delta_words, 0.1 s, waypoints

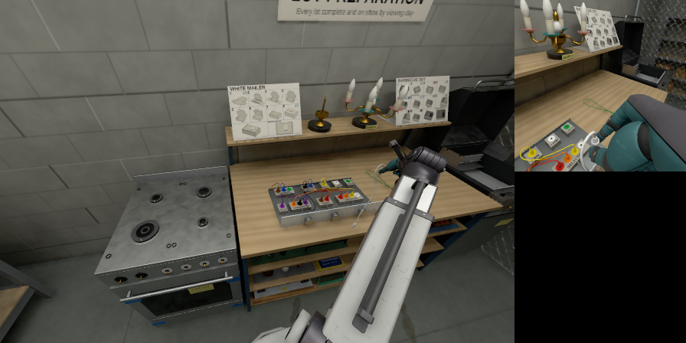R 512 458 596, -28 83 48, 86 0 51, 0, tips 14 43 122, 16 65 123, 7 33 72, -8 29 65, -17 31 58. Base. Camera 826, 0 61 79, 100 0 0

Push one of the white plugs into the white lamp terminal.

R left 6 down 8 away 32 tipaway 0t501513493i501491498m500499500r500500498l501500500 B500499500
